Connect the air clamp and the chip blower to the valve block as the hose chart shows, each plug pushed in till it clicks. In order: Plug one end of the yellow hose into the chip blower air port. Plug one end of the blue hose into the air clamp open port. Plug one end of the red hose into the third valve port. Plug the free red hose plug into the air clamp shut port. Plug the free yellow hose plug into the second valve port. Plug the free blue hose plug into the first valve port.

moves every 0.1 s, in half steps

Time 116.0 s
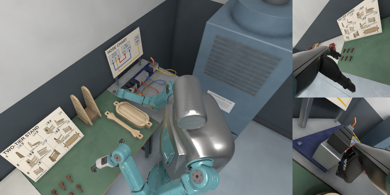C552 R463817504502600509558491581001t516536605i518558607m507545563e513764448 L443752332500600500599500515096t515512623i521394624m504394625e503748290

hold
hold
R486496503
R494496501
R500496498
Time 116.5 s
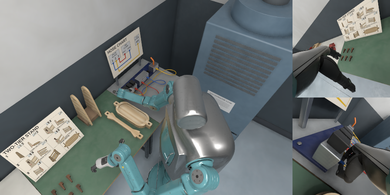C552 R463817504501600510558491581001t516535605i518558607m507545563e513764448 L443752332500600500599500515096t515512623i521394624m504394625e503748290

R503496497
hold
R502496498
hold
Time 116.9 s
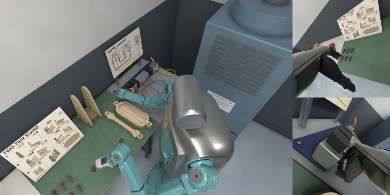C552 R463817504501600510557492582001t517535606i518558607m507545563e514765448 L442753332500600500599500515096t515512623i521394624m504394625e503748290

hold
R500498498t502515492i503485491
R498498498t500505497i501494497
Rt500499500i499500500
R500496500t500499500i499501500
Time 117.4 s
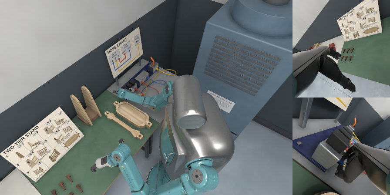C552 R463816504501600510557491582003t517534606i518559608m507545563e514764448 L443753332500600500599500515096t515512623i521394624m504394625e503748290

Rt501498500i500501500
Rt500498499i500501499
Rt500494500i499505499m500500502
Rt500494501i499507499m500499506
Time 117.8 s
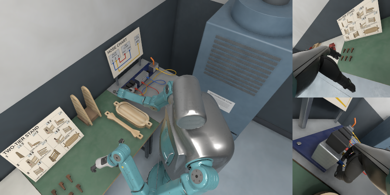C552 R463816504501600510557491581009t517530606i518563607m507545564e514765448 L443753332500600500599500515096t515512623i521394624m504394625e503748290

Rt500497501
Rt500499500m500500506
R500500500i500502501m499500506
R502496500
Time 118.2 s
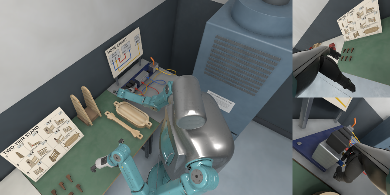C552 R463816504501600510557491581012t517527606i518566607m506544572e514765448 L442753332500600500599500515096t515512623i521394624m504394625e503748290

R505488497
R512472491m500500501
R519456486e527506502
R530442477i500499500e535508503
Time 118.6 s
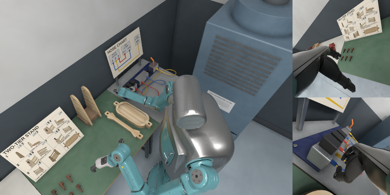C552 R466809502501600510557491582013t517527606i518567608m506544574e518766448 L442753332500600500599500515096t515512623i521394624m504394625e503748290

R539432471e534514486
R546428465e526520460
R551430460e522520452
R551436460e518516449
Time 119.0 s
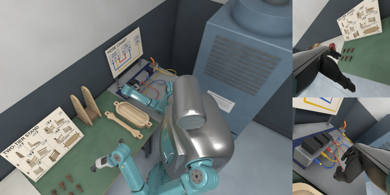C552 R476794494500600510557492582013t517527606i518566608m506544574e524769442 L442753332500600500599500515096t515512623i521394624m504394625e503748290

R548446465e506512443
R537458473e496508446
R524472480e493504460
R514484489e495502479
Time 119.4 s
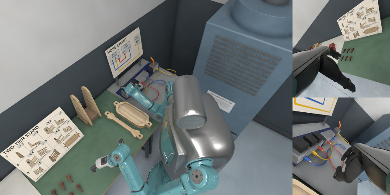C552 R482786489501600510557492582013t517527606i518566608m506544574e525771431 L442753332500600500599500515096t515512623i521394624m504394625e503748290

Re496500491
hold
hold
hold
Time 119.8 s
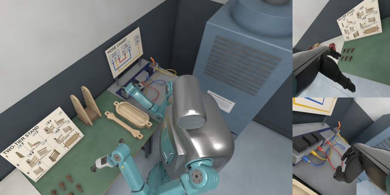C552 R483786489501600510557491581013t517527606i518566608m506544574e525771430 L443753332500600500599500515096t515512623i521394624m504394625e503748290

hold
hold
hold
hold
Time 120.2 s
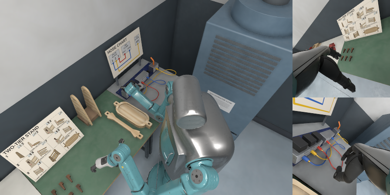C552 R483786489501600510557491581013t517527606i518566608m506544574e525771430 L443753332500600500599500515096t515512623i521394624m504394625e503748290

hold
hold
hold
hold
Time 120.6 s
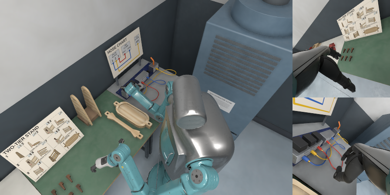C552 R483786489501600510557491581013t517527606i518566608m506544574e525771430 L443753332500600500599500515096t515512623i521394624m504394625e503748290

done
